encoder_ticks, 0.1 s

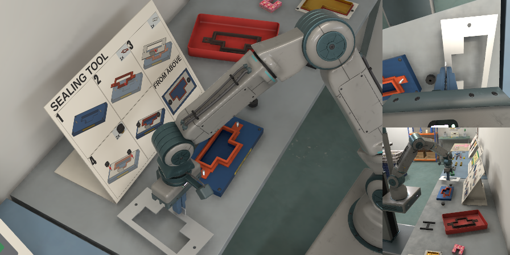R joints 3 32 52 106 -30 57 -115, 444 285 55, -1 0 -100, 6 100 0, 2. Torso joints 381. Base. Camera -48 834 1194, 41 -50 -76, -80 -60 -3
2085,2412,2645,3253,1712,2699,740,2,381,0,0,2048

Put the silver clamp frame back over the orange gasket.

2111,2376,2658,3247,1749,2725,747,0,381,0,0,2048
